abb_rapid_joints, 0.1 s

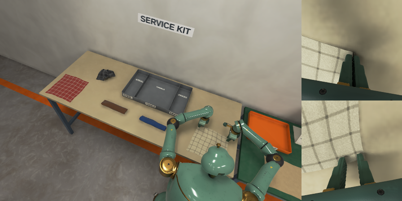R joints 124 28 -107 84 -105 101 -64, 603 -154 26, -2 -1 -100, 100 -8 -2, 22. L joints 109 16 -82 70 131 -123 3, 628 93 28, -2 1 -100, 100 -7 -2, 2. Torso joints 156. Base. Camera -253 277 1287, 59 18 -78, 37 -93 7
T_ROB_R: MoveAbsJ [124.4,28.0,-107.2,83.8,-105.1,100.6,-64.0], vmax, fine, tool0;
T_ROB_R: g_MoveTo 21.5;
T_ROB_L: MoveAbsJ [108.7,16.4,-81.9,70.0,130.8,-123.2,2.5], vmax, fine, tool0;
T_ROB_L: g_MoveTo 2.3;
Set_torso [155.7];
Set_base [0.0,0.0,0.0];

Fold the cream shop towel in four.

T_ROB_R: MoveAbsJ [124.1,27.6,-107.2,83.4,-105.2,100.4,-63.9], vmax, fine, tool0;
T_ROB_R: g_MoveTo 34.9;
T_ROB_L: MoveAbsJ [108.6,16.4,-81.9,70.1,130.7,-123.2,2.5], vmax, fine, tool0;
T_ROB_L: g_MoveTo 0.0;
Set_base [0.0,-0.1,0.0];
